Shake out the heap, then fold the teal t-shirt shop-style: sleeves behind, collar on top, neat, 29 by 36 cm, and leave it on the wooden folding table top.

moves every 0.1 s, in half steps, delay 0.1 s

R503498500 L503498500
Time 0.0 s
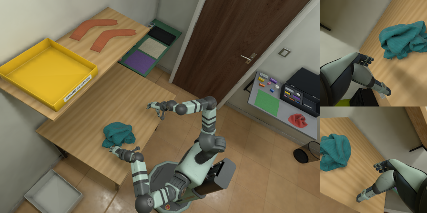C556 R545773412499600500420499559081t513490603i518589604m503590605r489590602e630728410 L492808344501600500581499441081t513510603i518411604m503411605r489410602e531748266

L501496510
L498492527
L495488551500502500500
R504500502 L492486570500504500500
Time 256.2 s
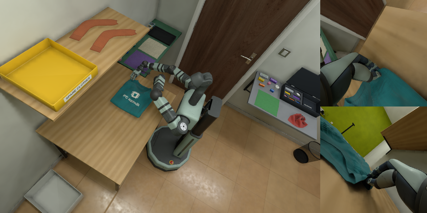C556 R506847540460574446456432441004t512530604i518546606m504547605r489546602e596808549 L559848508473591469452460422003t513469605i518453606m504453605r490454602e549768443

R501498499t500492500i500509499m500508500 L503500497503500497500t500508500i500491499m499491500
R501496501500502500500t500499500i501500500m500500501r500503500 L503500497504500496500t500500501i500501500m500499501r500498500
R505496506500504500500t500499500i500499500m500500501r500503500 L506500503509500492500t500500501i499501500m500500501r500498500
R510496510501508499500r500503500 L511498512513502491500t500501500m500499500r500497500
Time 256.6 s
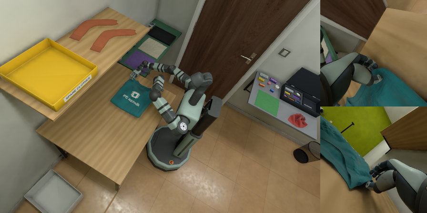C556 R506847541459574446455432442022t512522604i518556605m503557605r489555602e596808549 L560848508476593472451463421021t513477605i518443605m503444605r490445602e547768442

R512494516501510499500i500502500 L514498515516502491500i500498500m500498500
R512492516501510499500 L515498516516500491500
R512494516501510499500 L514498515515500489500
R509490516501510499500t500498501i500502500m500502500r500502500 L512496513515502489500t500501500i500499500m500499500r500499500
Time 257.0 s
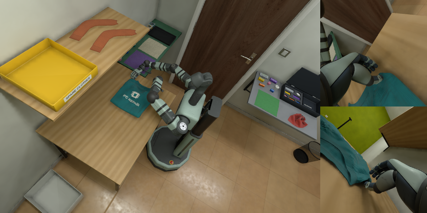C556 R508846545456574450450433445024t512521604i518558605m503558605r489558602e600806553 L563848512482597482448476418024t513479605i518442605m503443605r490442602e544771439

R501478507506514495500t500495501i500505500m500505500r500505500 L511482503512504492500t500504500i500496500m500496500r500496500
R494462497509520489500t500498500i500502500m500502500r500502500e530440527 L512468495506506495500t500501500i500499500m500499500r500499500
R495454494512526486500t500496500i500504500m500504500r500504500 L509458489503506497500t500504500i500497500m500496500r500497500
R496456493512526486500t500495500i500505500m500505500r500504500 L510458488501506499500t500504500i500496500m500496500r500497500
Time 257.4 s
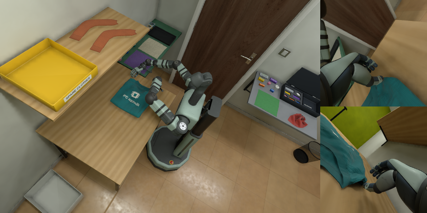C556 R507841547454579459440438449030t512518605i518561605m503561606r489562602e605798557 L565844513487599489444484419028t512481605i518440605m503440605r490439602e541771436

R493456493512524486500 L509458489503506497500
R492460494512522486500 L509462489502506496500i500498500
R494474497509514492500 L506476492
R500488497503506497500 L504490496
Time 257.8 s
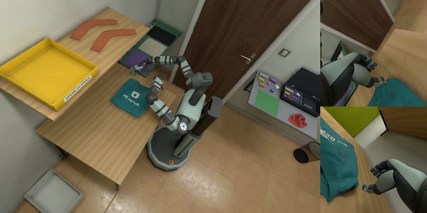C556 R506833546456586474427449456040t512513605i518566605m503566606r489565602e611785559 L566836512489599491440486421035t512484605i518436605m503436605r489436602e540767434

L501498499
hold
hold
hold
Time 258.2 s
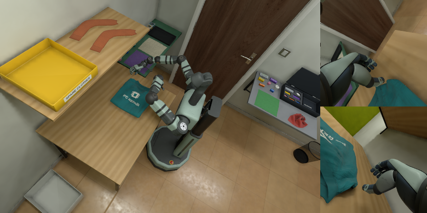C556 R506833547456586474426449457040t512513605i518566605m503566606r489565602e611784559 L567835512489599491440486421036t512485605i518436605m503436605r489436602e541766433

R500498497
hold
R500498497
hold
hold
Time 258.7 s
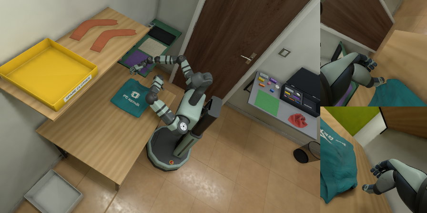C556 R505833547456586474426449456040t512513605i518566605m503566606r489565602e611784559 L567835512489599491440486421036t512485605i518436605m503436605r489436602e541766433

hold
R495494488503512492500t500498500i500502500m500502500r500503500 L502498482501504499500t500503500i500497500m500497500r500497500e488510490
R489490480506522483500t500499500i500501500m500500499r500501500 L503496468503506497500t500501500i500499500m500499500r500499500
R488486473509526481500t500496500i500504500m500503500r500504500 L501496460504506499500t500505500i500496500m500496500r500495500
R488488473509526481500t501493500i500506500m500506500r500507500 L500496459504506499500t500507500i500493500m500494500r500493500
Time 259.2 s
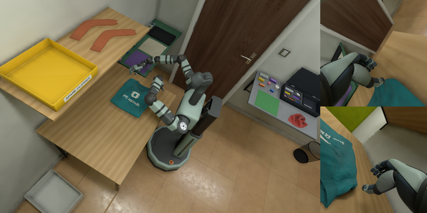C556 R504832545459589479420454462042t512512605i518567605m503567605r489567602e611781559 L567835509490599492438488422039t512486605i518435605m503435605r489435602e538767430

R488490476506526480500t501490500i500509500m500510500r500510500 L501496460504506496500t500510500i500490500m500491500r500490500
R487490480506526480500t500489500i500511500m500511500r500511500 L503496462504506496500t500508500m500492500
R485488478508526479500m500508500 L503496462503506497500
R488488476508526479500t500499500i500501500m500501500r500501500 L501496463503506497500
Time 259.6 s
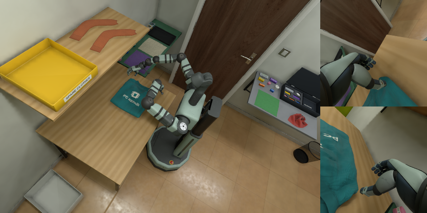C556 R502830541470595491408468477060t513503605i518576605m503576605r489577602e607773556 L567835501492600496435491424056t512495605i518426606m503427606r489426603e533767423

R488496476505528479500t500498500i500501500m500502500r500502500 L498502466503506497500
R487502477502528476500t500497500i500503500m500503500r500503500 L498508472504506499500r500499500
R484506477500528473500t500493500i500507500m500507500r500507500 L497512473504506499500
R485506475498528474500t500491499m500509500r500509500 L495512474506506497500
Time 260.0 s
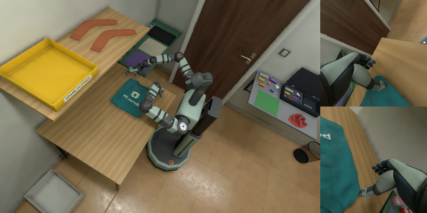C556 R499830536485599498401485495069t512499605i518580605m503580605r489581602e598767549 L567835494493600499432494427059t512497605i518425605m503424605r489424602e530768416

R485508475498528474500i500506499m500508500 L495512474506504497500
R487508477500528473500 L497512476504504499500e485520473
R487508477500528473500 L498512474504506499500
R488508478498526474500 L497512476506506500500
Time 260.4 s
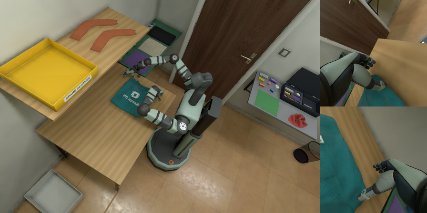C556 R496832532504600498401504516081t512490603i518588605m503589606r489589602e585764537 L566838489495600503429498430060t512497605i518425605m503424605r489424602e527771410

R491512484497522479500 L496516481
R493518490496516481500 L499518490
R497522494495514483500 L499520496
R497520494494514484500 L500520497501502501500
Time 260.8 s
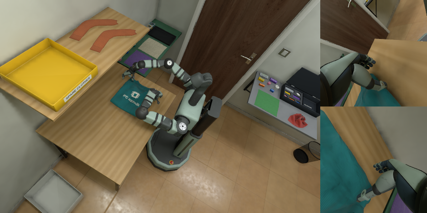C556 R494834528519598493407521532081t512490603i518589604m503590605r489589602e575766524 L565841486495600505427500432060t512497605i518425605m503424605r489424602e526774407

R497520494495514486500 L499520496
R497522494495514486500 L500520494
R497522494495514486500 L500520494
R497518494493514487500 L499520496501502501500
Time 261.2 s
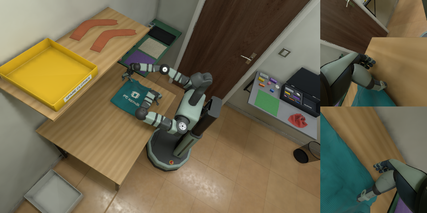C556 R493839527529595486414533540081t512490603i518589604m503590605r489589602e567775512 L564846485494600506427500432060t512497605i518425605m503424605r489424602e525776406

R500514494496510490500 L497516497
R507514496497504494500 L500512500
R510516499499502496500 L500510503
R508514500497502497500 L500508503
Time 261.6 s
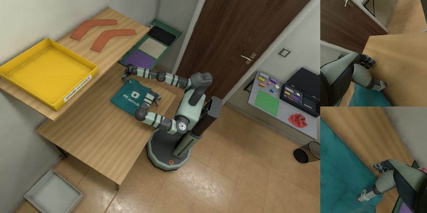C556 R492843526536591481420540544081t512490603i518589604m503590605r489589602e563784504 L564850485494600506426500433060t512497605i518425605m503424605r489424602e525778406

L500504500
R506502500499502499500
hold
hold
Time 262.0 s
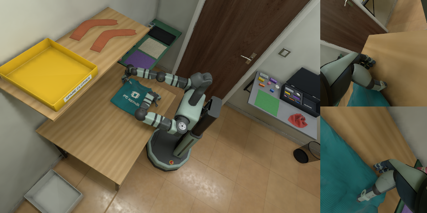C556 R493845526537591479421543545081t512490603i518589604m503590605r489589602e563786504 L563851485494600506426500433060t512497605i518425605m503424605r489424602e525779407

hold
hold
R507500499
R508500500 L501498501
hold
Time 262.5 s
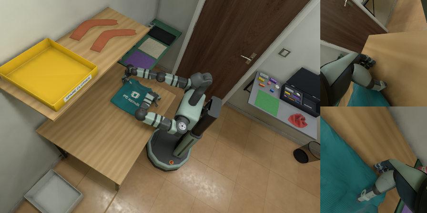C556 R493845526537590479421543545081t512490603i518589604m503590605r489589602e563786504 L563851485494600506426500433060t512497605i518425605m503424605r489424602e525779407

hold
R506498500 L503500500
hold
R507498499
R510498496 L499498501
R512498495501500501500 L494498503
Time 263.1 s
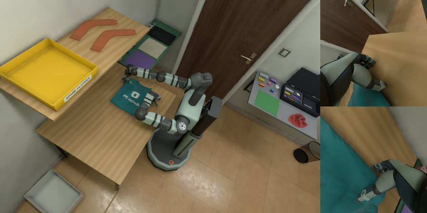C556 R493845526537590479421543545081t512490603i518589604m503590605r489589602e563786504 L563851485494600506426500433060t512497605i518425605m503424605r489424602e525779407

R513498493 L494500503
R513498493e499498501 L494500503
R513498493e499502499 L496500504
R513498493e500502500 L496498504e496510498
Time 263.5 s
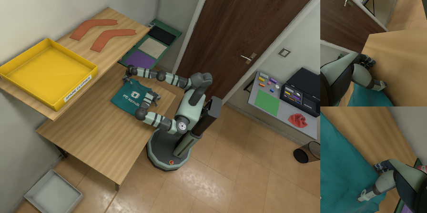C556 R495845526537591479421542545081t512490603i518589604m503590605r489589602e563784505 L562851486494600506426500433060t512497605i518425605m503424605r489424602e525779407

R513498493e500500503 L496498501500498500500e496510498
R513498493e500498503 L494500503
R514498495e501498504 L494500503
R516500494500498500500 L497500503
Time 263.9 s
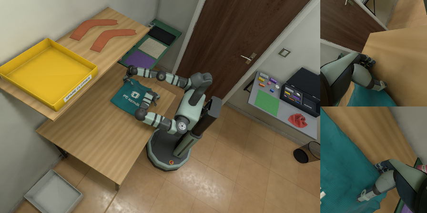C556 R496845525537591479421542545081t512490603i518589604m503590605r489589602e563783505 L560851487494600506426500432060t512497605i518425605m503424605r489424602e525780407

R516500494 L496498501
R513498493e505486517 L494498503
R514498495 L494500503
R513498493 L496500504
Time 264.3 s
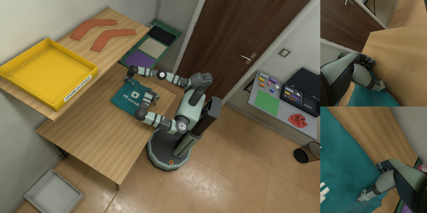C556 R498845524537591480421542544081t512490603i518589604m503590605r489589602e564781508 L559851488494600506426500432060t512497605i518425605m503424605r489424602e525780408

R513498493 L496500504
R513498493 L496500501501500499500
hold
hold
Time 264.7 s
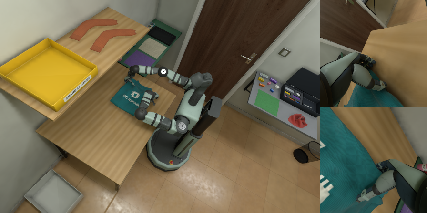C556 R500845523537591480421542544081t512490603i518589604m503590605r489589602e566778512 L558851488494600507426500432060t512497605i518425605m503424605r489424602e525780408

hold
L500498500
R507500496 L499498501
R510500496 L499498501499500501500
R510498496500500503500 L499498501
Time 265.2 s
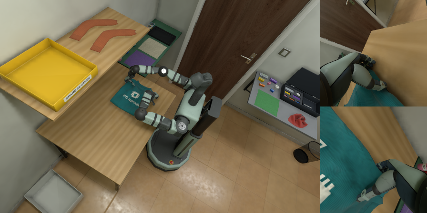C556 R500845522537591480421542544081t512490603i518589604m503590605r489590602e566778513 L557851489495600507426501432060t512497605i518425605m503424605r489424602e525780408

R510498496 L496498501
R510498496 L496498501
R509500495 L497498500
R507498496
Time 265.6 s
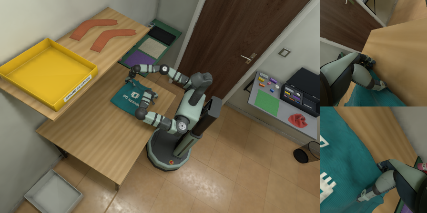C556 R501845522536591480421541544081t512490603i518589604m503590605r489590602e568776517 L556851489494600506426500432060t512497605i518425605m503424605r489424602e525780408

hold
R501500501500502500500 L506498497
R496500504 L510498496
R491500505 L513498493
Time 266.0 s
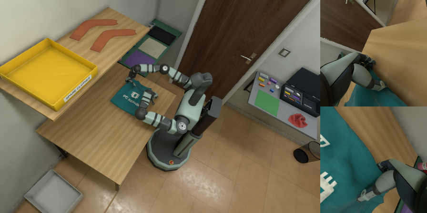C556 R501845522536591479421541545081t512490603i518589604m503590605r489590602e568776517 L557851489494600506426500432060t512497605i518425605m503424605r489424602e525780408

R491498505 L513498491
R491498505 L513496491
R491498505501500501500 L513496493
R493498504 L513498493
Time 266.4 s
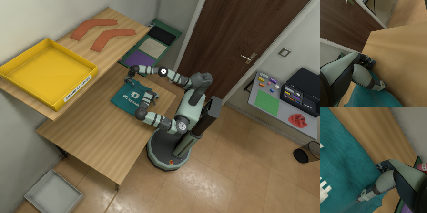C556 R499845524536591479421542545081t512490603i518589604m503590605r489590602e566779511 L559851488494600506426500432060t512497605i518425605m503424605r489424602e525779408

R494498505 L512498492
R493498507501500501500 L512498492
R494498505 L512498495
L509498497
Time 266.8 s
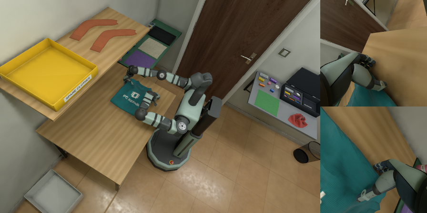C556 R496845525535591480420541545081t512490603i518589604m503590605r489590602e564782506 L561850486494600506426500432060t512497605i518425605m503424605r489424602e525779407

hold
R504498499
hold
hold
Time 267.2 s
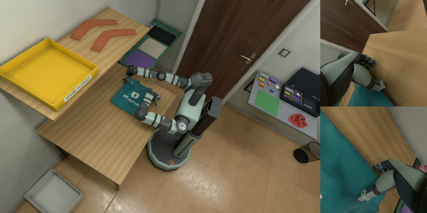C556 R495845525535591480420540545081t512490603i518589604m503590605r489590602e563783505 L562850486494600506426500432060t512497605i518425605m503424605r489424602e525779407

R508480500501500504500 L503480494499498499500t500502500i500498500m500498500r500498500
R511462500504500507500e510464523 L505464493499494499500t500506500i500494500m500495500r500495500
R510466499e514454530 L504470496t500509500i500491500m500491500r500492500
R509484497e513464526 Lr500493500
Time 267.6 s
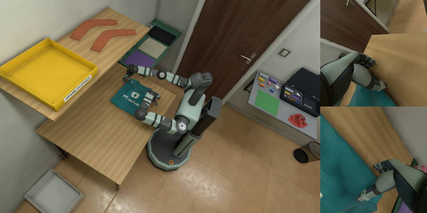C556 R495841526533593481420538546081t512490603i518589604m503590605r489590602e565779508 L562847485495600506428500431064t512499605i518423606m503423605r489422603e525777406

R507498499500500500500e511472515 L501498499
Re508474506
Re507476502
Re506480497
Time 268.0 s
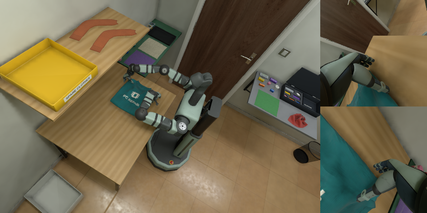C556 R496840526532593482419537546081t512490603i518589604m503590605r489590602e568771512 L562845485495600505428500430078t512506605i518415605m503415605r489415603e525776405

R504500499e505480493
Re503484492
Re502488490
Re500492489
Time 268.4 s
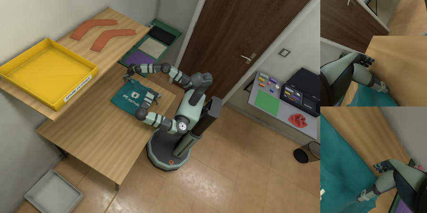C556 R496840526532593482419537546081t512490603i518589604m503590605r489590602e569766511 L562845485495600505428500430078t512506605i518415605m503415605r489415603e525776405

Re499490484
hold
Re496498484
Re496500481
